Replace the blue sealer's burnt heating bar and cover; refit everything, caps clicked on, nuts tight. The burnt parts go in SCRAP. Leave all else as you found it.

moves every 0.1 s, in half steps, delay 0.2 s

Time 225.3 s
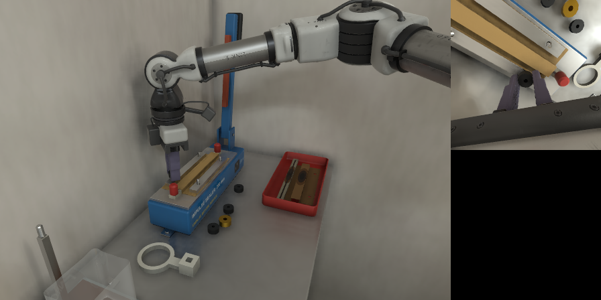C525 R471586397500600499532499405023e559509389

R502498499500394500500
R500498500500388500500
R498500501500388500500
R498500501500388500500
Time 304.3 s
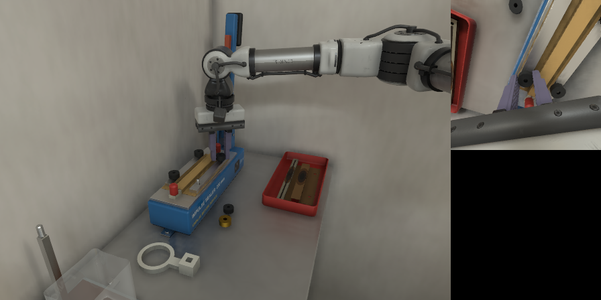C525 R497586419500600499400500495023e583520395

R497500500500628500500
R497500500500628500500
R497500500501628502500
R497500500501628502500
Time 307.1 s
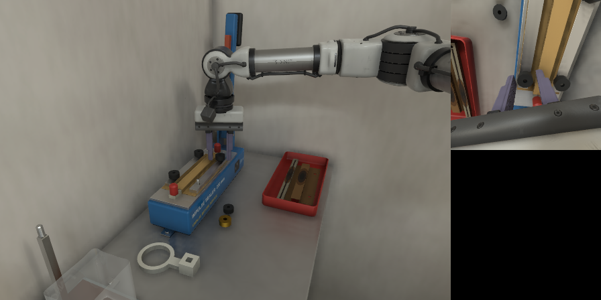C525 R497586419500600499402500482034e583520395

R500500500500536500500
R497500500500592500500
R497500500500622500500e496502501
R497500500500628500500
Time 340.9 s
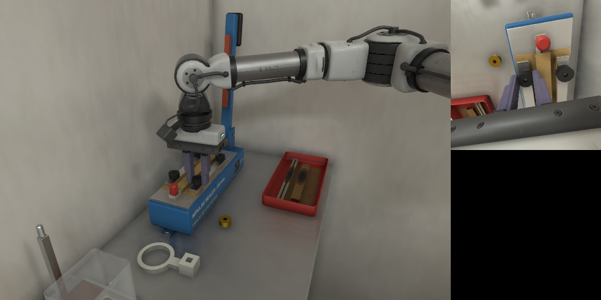C525 R485586392501600499415501552024e575520394

R494500499501620502500
R493500500501620502500
R493500500501620502500
R493500500501620502500
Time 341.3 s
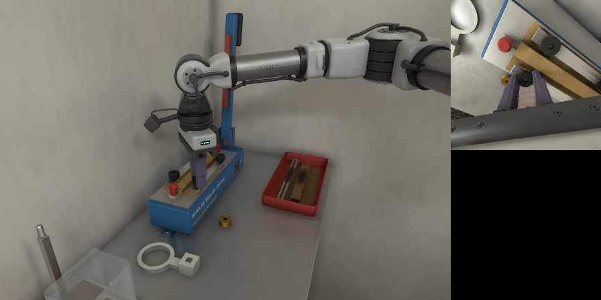C525 R486586391501600499481501598024e574518394

R494500502501620502500
R492500503501622502500
R494500505501622502500
R494500505503620500500e497500500
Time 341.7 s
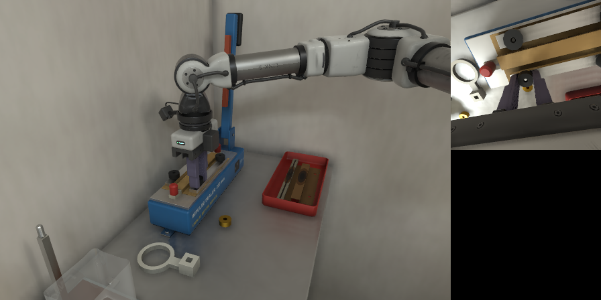C525 R486586391501600498560501580024e574517394

R495500503503620500500e497500500
R497500502501614502500
R497500500501576502500
hold
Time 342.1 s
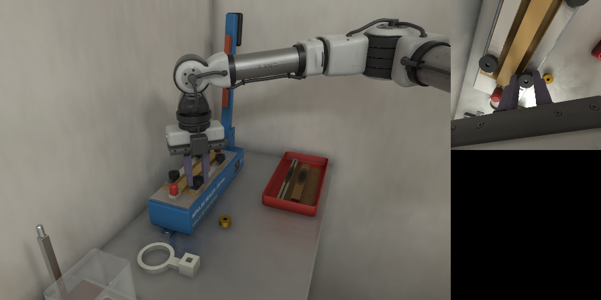C525 R485586392501600499600499510023e574517394

hold
hold
R497500500500504500511
hold
hold
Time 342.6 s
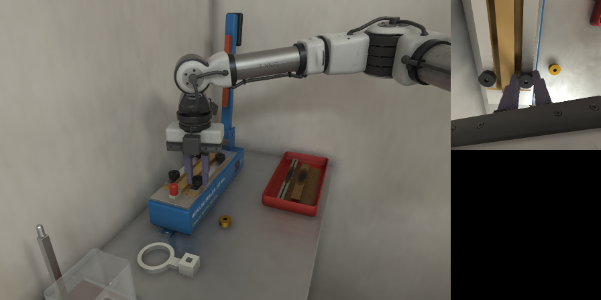C525 R485586392501600499599499487022e574516394

hold
hold
hold
hold
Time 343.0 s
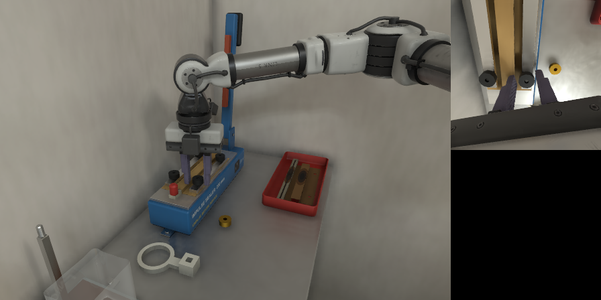C525 R485586392501600499599499486033e574516394

hold
R500482500500500500540
R500460500500500500540
R500432500500500500540
R504414499500498500540
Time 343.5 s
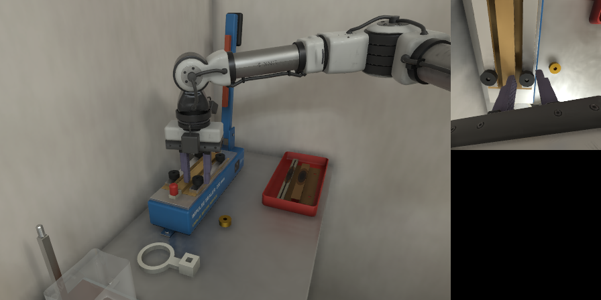C525 R485583392500600499599499486033e574514394

R523408494500498500540
R546416489500500500534
R573442482
R592468478
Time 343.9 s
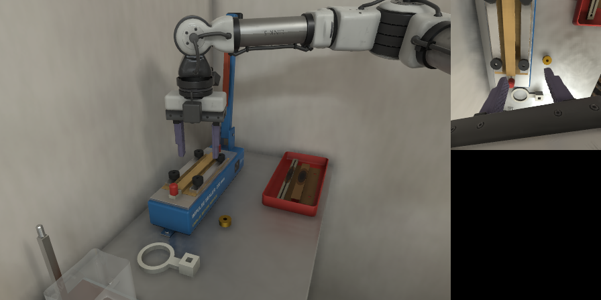C525 R489565391500600499599500486074e579505393

R599486476
R591492479
R572496483
R552498487
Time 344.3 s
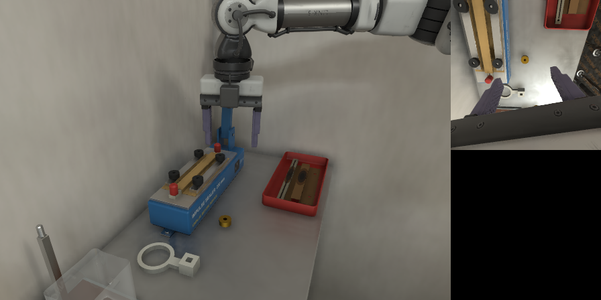C525 R507560386500600500599500486080e597501392

R527500493
hold
hold
hold
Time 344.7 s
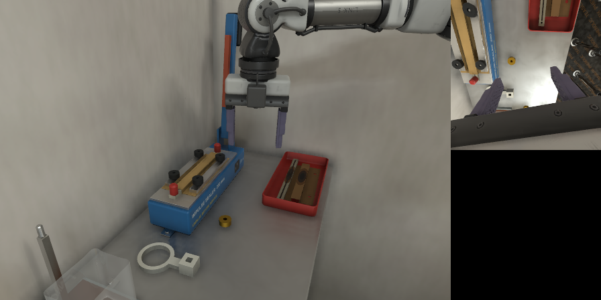C525 R514560384500600499599500486080e604501391

hold
hold
R500500500
hold
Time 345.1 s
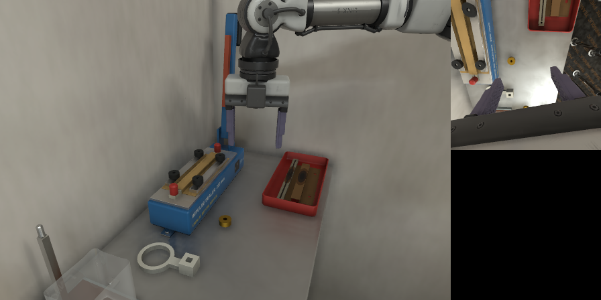C525 R514560385500600499599500486080e604501391

hold
hold
hold
hold
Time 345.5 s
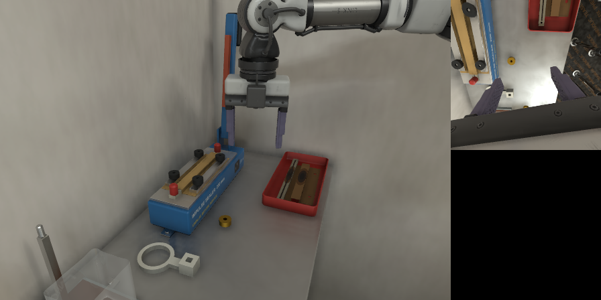C525 R514560385500600499599500486080e604501391

done
